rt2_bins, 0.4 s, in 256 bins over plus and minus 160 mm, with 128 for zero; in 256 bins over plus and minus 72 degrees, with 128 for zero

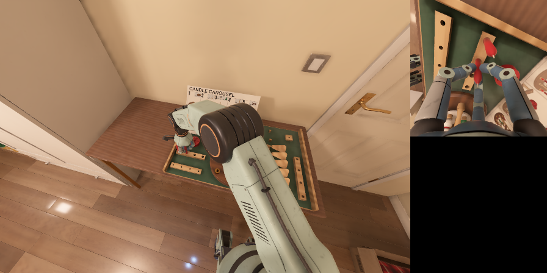R 411 437 71, 0 0 -100, 99 -16 0, 9, tips 0 -13 146, 10 5 147, -11 6 146. Base. Camera 43 228 743, 57 15 -81, 25 -97 0

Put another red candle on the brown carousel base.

0 130 123 152 128 128 128 255 128 128 128 129 129 128 128 128 128 128 128 128
